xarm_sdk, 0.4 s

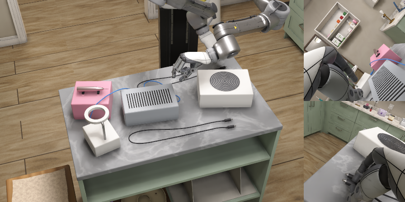R 404 125 39, -6 26 -96, 95 32 3, 0, tips 18 41 122, 19 62 123, 7 47 69, -11 45 61. L 711 -111 203, 23 -53 -81, 8 84 -53, 7, tips 16 -34 134, 16 -68 135, 7 -47 80, -11 -43 72. Base. Camera 2025 -300 1338, -72 4 -69, 8 100 -3
right.set_servo_cartesian([404.0, 125.2, 38.5, 178.5, -15.1, 108.9])
right.set_gripper_position(0)
right.move_thumb(18.1, 40.5, 121.7)
right.move_index(18.9, 61.7, 123.3)
right.move_middle(6.9, 46.8, 69.5)
right.move_ring(-10.7, 45.1, 61.0)
left.set_servo_cartesian([711.2, -111.1, 202.8, -146.9, 14.0, -176.6])
left.set_gripper_position(60)
left.move_thumb(15.8, -33.9, 134.1)
left.move_index(16.5, -67.7, 135.5)
left.move_middle(6.6, -47.1, 80.3)
left.move_ring(-10.8, -43.5, 71.5)
base.move(0.0, 0.0, 0.0)

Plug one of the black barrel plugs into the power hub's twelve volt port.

right.set_servo_cartesian([413.7, 109.3, 124.8, 180.9, -14.8, 102.3])
right.set_gripper_position(1)
right.move_thumb(20.0, 55.4, 115.2)
right.move_index(22.3, 46.0, 114.6)
right.move_middle(6.9, 48.3, 67.6)
right.move_ring(-10.7, 46.5, 60.1)
left.set_servo_cartesian([710.6, -111.1, 203.1, -147.0, 14.1, -176.6])
left.set_gripper_position(61)
left.move_thumb(15.6, -34.3, 134.3)
left.move_index(16.2, -67.7, 135.5)
left.move_middle(6.6, -47.1, 80.5)
left.move_ring(-10.8, -43.6, 71.5)
base.move(0.1, -0.1, 0.0)
